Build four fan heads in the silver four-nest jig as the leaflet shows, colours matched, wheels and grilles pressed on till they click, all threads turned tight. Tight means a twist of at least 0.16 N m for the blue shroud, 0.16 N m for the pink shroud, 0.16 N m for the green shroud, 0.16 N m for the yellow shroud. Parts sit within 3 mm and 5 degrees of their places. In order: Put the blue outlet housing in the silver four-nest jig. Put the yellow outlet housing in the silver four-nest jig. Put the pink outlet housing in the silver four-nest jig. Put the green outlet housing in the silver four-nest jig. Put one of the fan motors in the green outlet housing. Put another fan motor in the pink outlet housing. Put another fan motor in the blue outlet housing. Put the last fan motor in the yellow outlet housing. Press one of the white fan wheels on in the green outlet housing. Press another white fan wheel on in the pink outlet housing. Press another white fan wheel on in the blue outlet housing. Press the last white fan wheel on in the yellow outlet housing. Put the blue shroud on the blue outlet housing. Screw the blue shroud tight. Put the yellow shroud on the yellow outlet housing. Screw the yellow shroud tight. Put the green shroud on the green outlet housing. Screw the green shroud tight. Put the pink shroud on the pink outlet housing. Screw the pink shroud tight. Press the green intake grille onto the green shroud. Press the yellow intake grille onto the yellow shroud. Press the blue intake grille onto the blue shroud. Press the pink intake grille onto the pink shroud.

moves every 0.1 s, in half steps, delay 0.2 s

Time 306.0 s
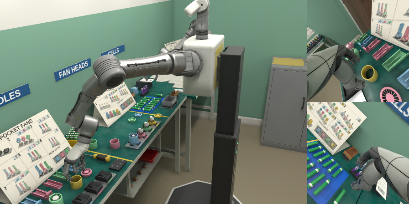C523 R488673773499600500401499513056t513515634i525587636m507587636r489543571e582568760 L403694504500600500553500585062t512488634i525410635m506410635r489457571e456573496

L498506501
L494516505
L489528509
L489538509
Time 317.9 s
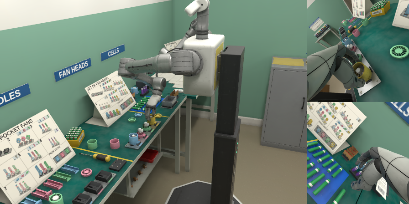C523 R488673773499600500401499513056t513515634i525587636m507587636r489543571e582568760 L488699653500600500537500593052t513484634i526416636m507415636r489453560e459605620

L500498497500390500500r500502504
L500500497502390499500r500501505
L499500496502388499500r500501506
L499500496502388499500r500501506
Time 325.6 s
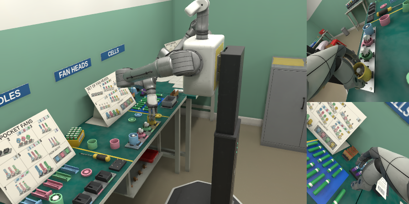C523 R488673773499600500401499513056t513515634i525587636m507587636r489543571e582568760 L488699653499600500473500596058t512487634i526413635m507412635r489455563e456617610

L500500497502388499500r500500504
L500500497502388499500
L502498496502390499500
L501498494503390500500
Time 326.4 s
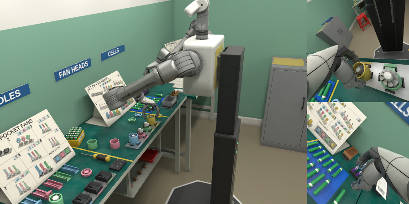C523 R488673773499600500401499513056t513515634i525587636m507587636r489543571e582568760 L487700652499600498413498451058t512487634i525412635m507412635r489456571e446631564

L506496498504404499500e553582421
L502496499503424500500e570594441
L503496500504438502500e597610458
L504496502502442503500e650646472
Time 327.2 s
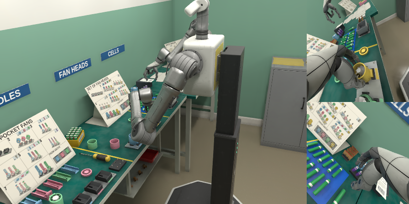C523 R488673773499600500401499513056t513515634i525587636m507587636r489543571e582568760 L488700653502600501505500400058t513487634i525412635m507412635r489456571e482668544

hold
L496498498501500504500
hold
Lt500499500i500501500m500501500
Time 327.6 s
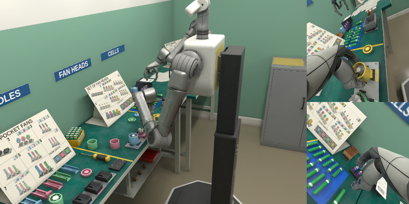C523 R488673773500600500401500513056t513515634i525587636m507587636r489543571e582568761 L487700652501600500518500402058t513487634i525412635m507412635r489456571e501678547

Lt501495500i500504500m500505500
Li500505500
Lt501495500i500505500m500505500
Lt501496500i500505500m500501500
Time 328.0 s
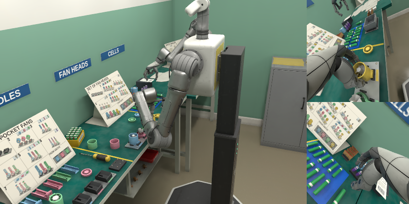C523 R488673773499600500401499513056t513515634i525587636m507587636r489543571e582568760 L488699652500600500518500402053t513484634i525414635m507415635r489456571e501678547

Lt500498500i500501500m500501500
Lt501488498i500505499m500506498r500500498
Lt502478496i499510498m500511497r500500497
L502498499500502500500t502474495i499512498m500512497r500500497
L502498499500522500500t502475495r500500497e502502509
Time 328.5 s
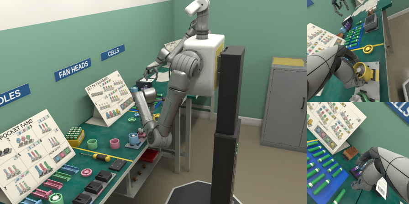C523 R488673773499600500401499513056t513515634i525587636m507587636r489543571e582568760 L488699652500600500518500402049t513482634i526417635m507417635r489456571e501678547

L500500497500548500500t502474494i499514498m500513497r500500497
L502502499500576500500t502474494r500500497e429472509
L502502499502600499500t502474494i498514498r500499497
L500502497500612497500t502474494r500499497e386442539
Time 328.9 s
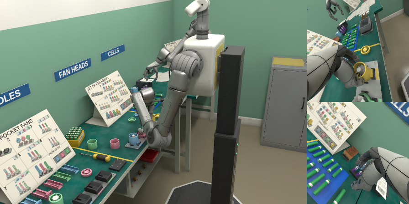C523 R488673773499600500401499513056t513515634i525587636m507587636r489543571e582568761 L488699653500600500500500400046t514480634i526418635m507418635r489456566e498677548

L499504498499612498500t502474494r500499497
L502504499499612498500t502474494r500499497
L502502499499614498500t502474494
L502504499499614498500t502474494r500499499e452448602
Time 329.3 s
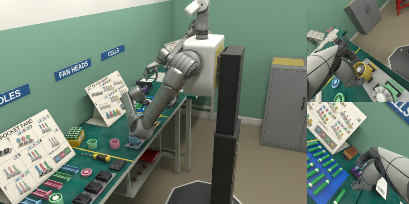C523 R488673773500600500401500513056t513515634i525587636m507587636r489543571e582568761 L487700653499600500429500430046t514480634i526418635m507418635r489455562e476666555

L503502498499614498500t502474494e452434605
L504502499498614501500t502474494e436400607
L503502498498614501500t502474494e437374614
L502502496498612501500t502474494e459378617
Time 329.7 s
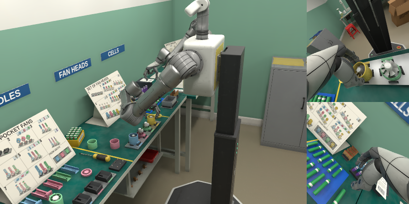C523 R488673773499600500401499513056t513515634i525587636m507587636r489543571e582568760 L488700653501600501400501509046t513481634i526418635m507418635r489454560e464653575

L502502499498612501500t502473494e487394614
L500502497498614501500t502474494e507416601
L502502496500614500500t502474494
L502502496500614500500t502474494
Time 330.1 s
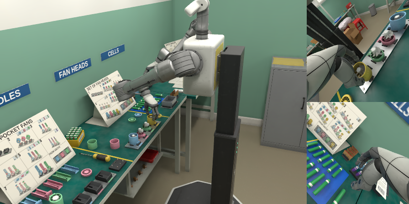C523 R488673773499600500401499513056t513515634i525587636m507587636r489543571e582568760 L488700653500600500441500581046t513480634i526418635m507418635r489454560e455628599

L502502496500612503500t502474494
L502502496500596503500t502474494
L500502497500576503500t502474494
L500502497500562500500t502474494
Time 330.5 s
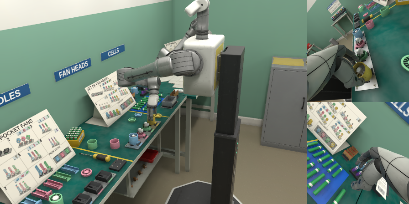C523 R488673773499600500401499513056t513515634i525587636m507587636r489543571e582568760 L488700653501600500522500598046t513481634i526418635m507418635r489454560e458615613

L502502496500554500500t502474494
L503502498500552500500t502474494
L502502496501550502500t502474494
L502502496501534502500t501474494
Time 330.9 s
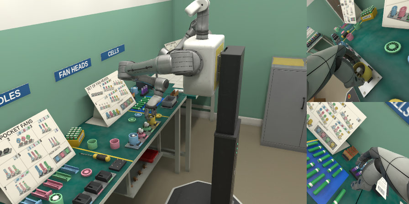C523 R488673773499600500401499513056t513515634i525587636m507587636r489543571e582568760 L488700653500600500569500572046t514480634i525418635m507418635r489454560e459607618

L502502499500516500500t501474494
Lt501474494m501510497
Lt501474494
Lt501478496i500513498m501509498
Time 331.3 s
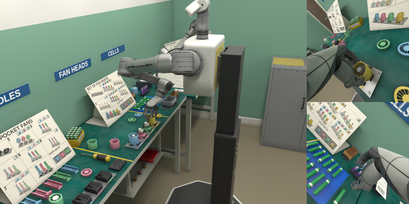C523 R488673773499600500401499513056t513515634i525587636m507587636r489543571e582568760 L488700652500600500581500558046t514480634i524417635m506420635r489454560e459604619

Lt500491498i500505499m500504499
Lt500501500i500499500m500499500
hold
hold
Lt500501500i500499500m500499500
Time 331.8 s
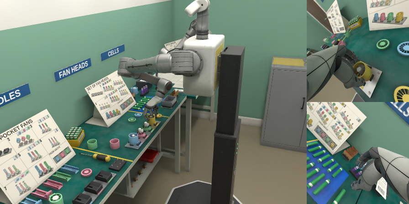C523 R488673773499600500401499513056t513515634i525587636m507587636r489543571e582568760 L488700652500600499582500558049t513482634i524416635m506418635r489454560e459604619

Lt500502500i500498500m500498500
Lt499506500i500494500m500494500r500501502
Li501494500m501492500r500501505
Li501497500m501495500r500503507
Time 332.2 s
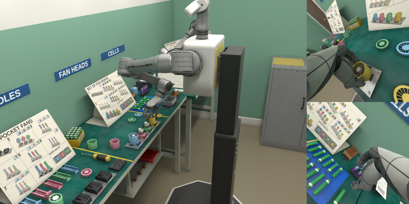C523 R488673773499600500401499513056t513515634i525587636m507587636r489543571e582568760 L488700653500600500582500557053t513484634i524414636m506416635r489454561e459604620

Lt500501500i501500500r500502507
L500496497r500501505
L500492497i500501500r500500503
L500478497
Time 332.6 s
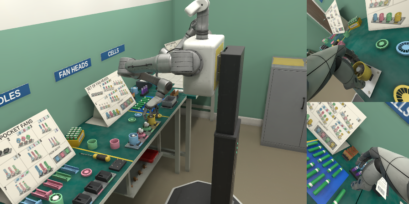C523 R488673773499600500401499513056t513515634i525587636m507587636r489543571e582568760 L488700653500600500583500557063t512488634i525409636m507410635r489457569e459604620

L499460496500498500500r500500501
L479454483500476500500
L455460464500446500500
L435470452500428500500
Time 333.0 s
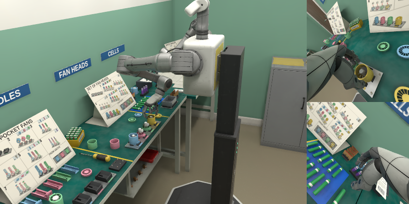C523 R488673773499600500401499513056t513515634i525587636m507587636r489543571e582568760 L488694652500600500581500559062t512488634i525410636m507410635r489457571e458601619

L423482443500420500500
L422490441500416500500e453494420
L422494441500416500500e460494422
L423494443500416500500
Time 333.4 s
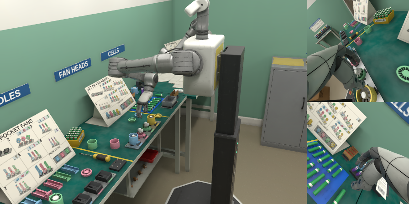C523 R488673773499600500401499513056t513515634i525587636m507587636r489543571e582568760 L471689640500600500530500595062t512488634i525410636m507410635r489457571e445599601

L422496441499416498500
L421498440499416498500
L421498440500416500500
L422498441501418502500
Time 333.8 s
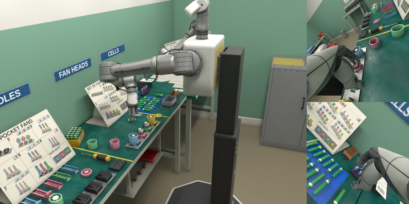C523 R488673773499600500401499513056t513515634i525587636m507587636r489543571e582568760 L453688628500600500466500594062t512488634i525410636m507410635r489457571e438601580

L423498443501418502500
L422500441500418500500
L422502441500418500500
L422502441501416502500
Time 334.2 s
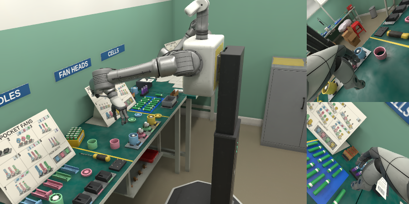C523 R488673773499600500401499513056t513515634i525587636m507587636r489543571e582568760 L436688616500600499417501555062t512488634i525410636m507410635r489457571e436604560

L422502441501416502500
L424504440501418502500
L425506442501418502500
L427510445501420502500
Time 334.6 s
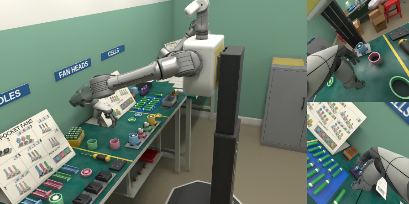C523 R488673773499600500401499513056t513515634i525587636m507587636r489543571e582568760 L420688605500600499400501502062t512488634i525410636m507410635r489457571e437606547

L430514448501424502500
L445520459501446502500
L462524471501470502500
L482518486501488502500
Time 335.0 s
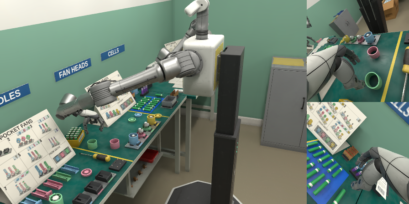C523 R488673773499600500401499513056t513515634i525587636m507587636r489543571e582568760 L404691593501600499416501446062t512488634i525410636m507410635r489457571e440610534

L498508497
L503500500500500503500
hold
hold
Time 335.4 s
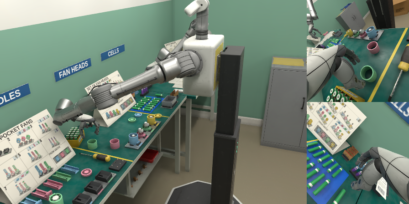C523 R488673773499600500401499513056t513515634i525587636m507587636r489543571e582568760 L400694591501600500421501439062t512488634i525410636m507410635r489457571e441613533

hold
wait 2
L503500500
hold
hold
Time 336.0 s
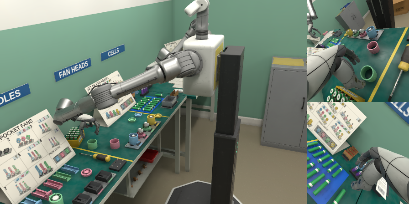C523 R488673773499600500401499513056t513515634i525587636m507587636r489543571e582568760 L400694591500600500421500439062t512488634i525410636m507410635r489457571e441613533

hold
L505522491
L511544484
L510552487
L505544494
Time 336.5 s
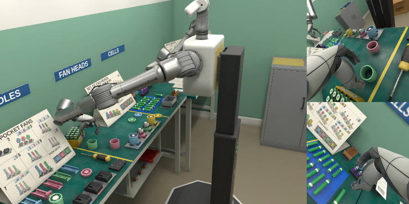C523 R488673773499600500401499513056t513515634i525587636m507587636r489543571e582568760 L401696591500600500421500439062t512488634i525410636m507410635r489457571e441614533

L504526499
hold
hold
hold
